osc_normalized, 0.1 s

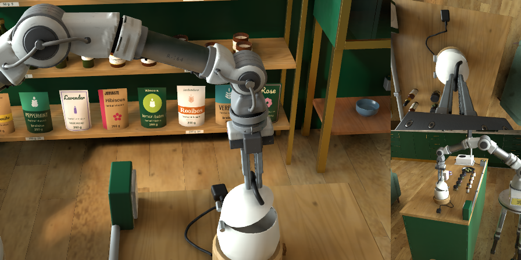R 674 49 217, 10 0 -99, 99 -1 10, 9. Camera 507 -811 910, 5 83 -55, 100 -7 -1

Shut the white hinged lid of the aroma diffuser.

[0.035, -0.002, -0.040, 0.002, 0.016, 0.001, 0.83]
